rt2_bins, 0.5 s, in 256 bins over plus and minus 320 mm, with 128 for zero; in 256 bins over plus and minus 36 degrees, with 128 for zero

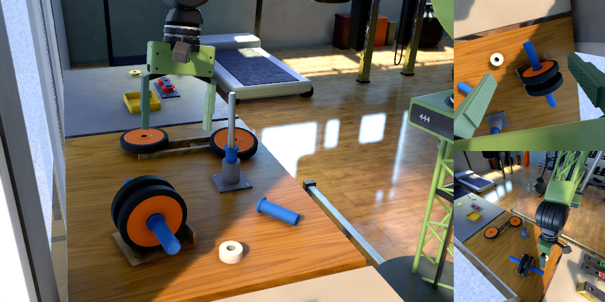R 967 34 331, 18 17 -97, 98 -15 15, 104. Base. Camera 1253 775 664, -42 -79 -44, -89 46 1

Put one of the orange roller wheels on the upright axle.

0 128 128 128 128 128 128 0 118 68 148
